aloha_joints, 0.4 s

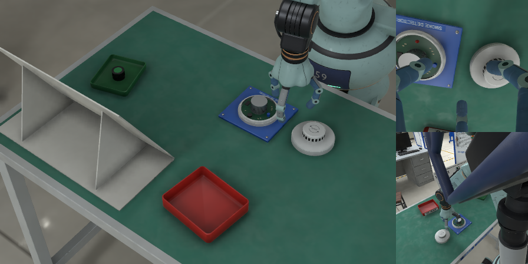R joints -5 6 118 -1 45 -58, 379 35 80, 0 1 -100, 45 89 1, 82, tips 0 -54 147, 40 23 146, -41 23 146. Torso joints 155. Base. Camera 1457 449 1172, -59 -37 -72, -51 86 -3
[-0.085, 0.102, 2.055, -0.013, 0.790, -1.011, 0.58, 0.000, -0.054, 0.147, 0.040, 0.023, 0.146, -0.041, 0.023, 0.146, 0.155, 0.000, 0.000, 0.000]

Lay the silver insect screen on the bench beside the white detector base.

[0.108, 0.098, 2.078, 0.031, 0.773, -1.233, 0.41, 0.000, -0.038, 0.147, 0.030, 0.018, 0.146, -0.030, 0.018, 0.146, 0.155, 0.000, 0.000, 0.000]
